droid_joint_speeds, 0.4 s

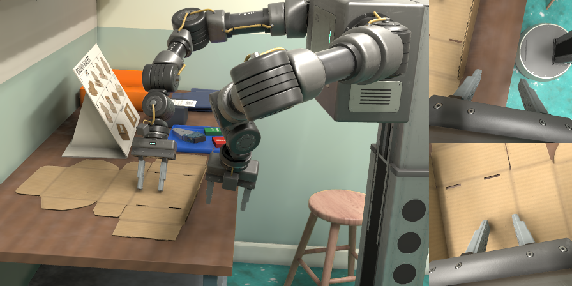R joints 83 14 -113 86 -38 -1 82, 545 -1 18, 9 44 -89, 98 -19 0, 43. L joints 89 46 -118 133 -45 -19 64, 368 190 59, 6 -37 -93, -98 16 -13, 70. Torso joints 744. Base. Camera 521 1539 653, -8 -94 -32, -100 8 4

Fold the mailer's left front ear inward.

[0.00, 0.00, 0.00, 0.00, 0.00, 0.00, 0.00, 0.60, -0.01, -0.01, 0.00, 0.00, 0.00, -0.01, 0.00, 0.37, 0.000, 0.000, 0.000, 0.000]
